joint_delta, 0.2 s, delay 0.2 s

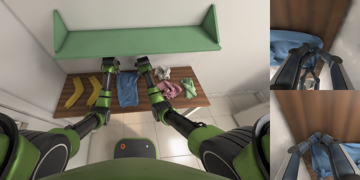R joints -17 31 75 -8 -62 -164, 713 -33 823, 8 7 -99, -100 -5 -8, 0, tips 0 -4 145, 12 6 148, -12 3 147. L joints -6 26 89 -2 -69 -164, 697 142 853, 10 -15 -98, 99 12 8, 0, tips 0 5 145, 12 -5 147, -12 1 145. Torso joints 540. Base. Camera 103 1 1531, 52 0 -85, 0 -100 0

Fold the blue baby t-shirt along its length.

Rt500523486i500479488m500481490 L494496475512534516501t500476485i500522488m500515491
